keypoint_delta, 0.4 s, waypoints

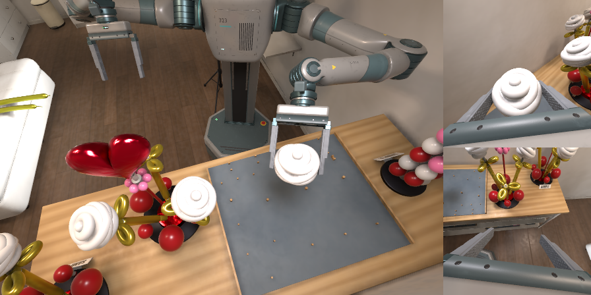R -389 485 618, 2 87 -50, -100 0 -3, 128. L 169 517 246, -15 47 -87, -96 14 25, 113. Base. Camera 882, -5 85 52, 100 6 0

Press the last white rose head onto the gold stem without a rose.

R499500500505501500496501500 L350490539479498524453486485
